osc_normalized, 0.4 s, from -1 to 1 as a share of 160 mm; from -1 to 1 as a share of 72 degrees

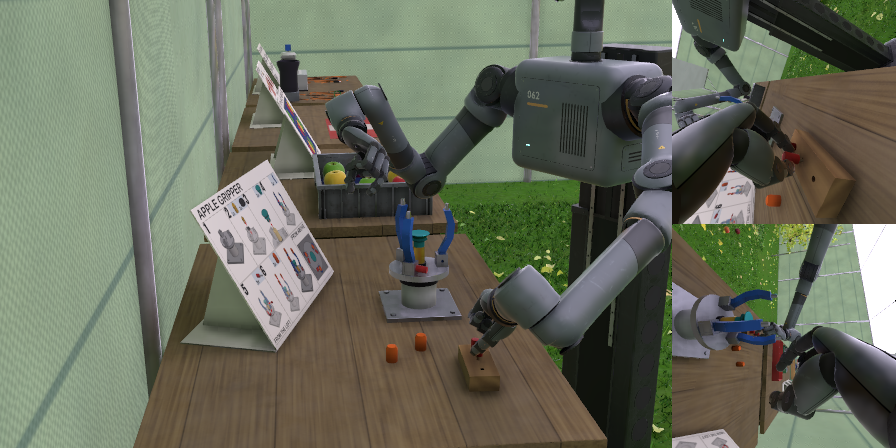R 543 -139 1097, 63 37 -68, -35 92 18, 16, tips 16 24 123, 26 69 125, 6 44 75, -13 40 66. L 575 254 907, 18 -50 -85, 77 61 -20, 0, tips 15 -34 123, 24 -57 125, 6 -44 70, -13 -40 62. Base. Camera 1458 1175 1510, -52 -80 -29, -83 55 -2

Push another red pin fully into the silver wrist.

[0.000, 0.000, 0.000, 0.000, 0.000, 0.000, 0.67, 0.000, 0.000, 0.000, 0.000, 0.000, 0.000, 0.000, 0.000, 0.000, 0.000, 0.000, 0.000, 0.001, 0.002, 0.140, 0.000, 0.000, 0.000, 1.00, 0.000, 0.000, 0.000, 0.000, 0.000, 0.000, 0.000, 0.000, -0.020, 0.000, -0.003, -0.018, 0.000, 0.000, 0.000]
